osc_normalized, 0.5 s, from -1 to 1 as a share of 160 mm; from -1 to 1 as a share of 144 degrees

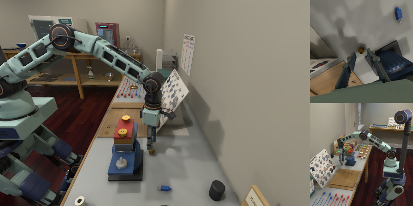R 655 -115 59, -1 -1 -100, -28 -96 1, 42. Base. Camera 631 -600 514, 6 88 -47, 100 -5 3

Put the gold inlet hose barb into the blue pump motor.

[0.000, 0.004, -0.223, 0.000, 0.000, 0.000, 0.40, 0.000, 0.000, 0.000]
